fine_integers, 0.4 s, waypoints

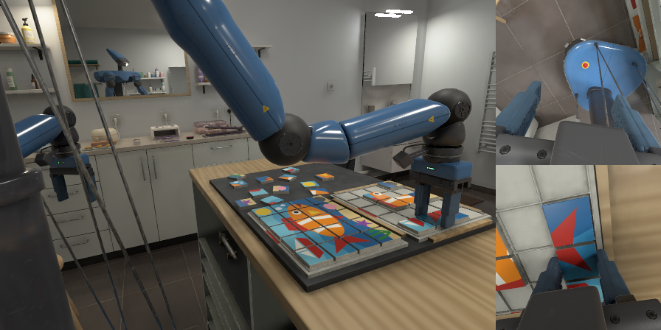R 255 -693 900, 0 0 -100, -81 -59 0, 47. L 235 216 911, 0 0 -100, 0 -100 0, 94. Base. Camera -368 -460 1172, 93 25 -25, 25 -97 -6
25492,-69262,89957,27948,-14276,21,4690,23478,21650,91113,31382,-17,8,9400,0,0,0

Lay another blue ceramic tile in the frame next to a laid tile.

25540,-69210,89958,27961,-14278,2,6190,23504,21680,91101,31380,-18,1,9400,-9,-5,-2
